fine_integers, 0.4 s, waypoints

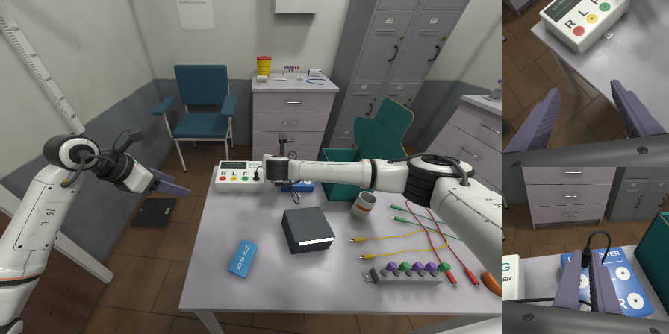R 655 -308 107, 69 -49 -53, -57 -82 0, 12. L 580 91 153, 34 -48 -81, -82 -57 0, 70. Base. Camera 152 -22 553, 74 -20 -65, -26 -96 0
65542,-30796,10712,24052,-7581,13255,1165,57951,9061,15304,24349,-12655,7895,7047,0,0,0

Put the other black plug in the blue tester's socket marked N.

65568,-30706,8603,22988,-8298,13529,0,57939,9059,15266,24323,-12666,7977,7047,-58,2,-5
